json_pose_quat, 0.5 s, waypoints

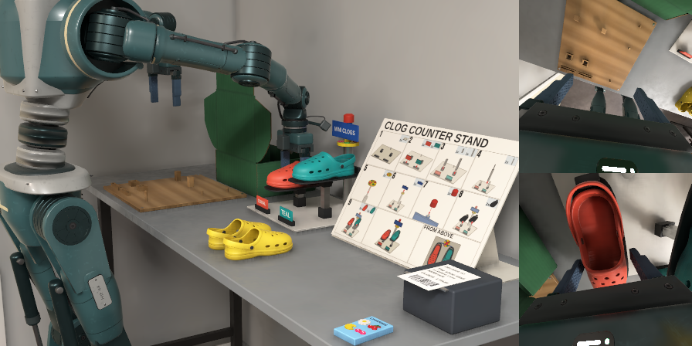R 586 -177 888, -1 -1 -100, -16 -99 1, 83. L 399 161 1078, 1 0 -100, 0 -100 0, 110. Base. Camera -625 -1591 1294, 60 77 -21, 79 -61 -1
{"right": {"position": [0.586, -0.177, 0.888], "rotation": [0.004, 0.997, -0.082, -0.003], "gripper": 0.083}, "left": {"position": [0.399, 0.161, 1.078], "rotation": [0.002, -1.000, -0.001, -0.005], "gripper": 0.110}, "base": [0.000, 0.000, 0.000]}

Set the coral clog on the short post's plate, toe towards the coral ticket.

{"right": {"position": [0.576, -0.181, 0.954], "rotation": [-0.002, 0.997, -0.082, 0.001]}}
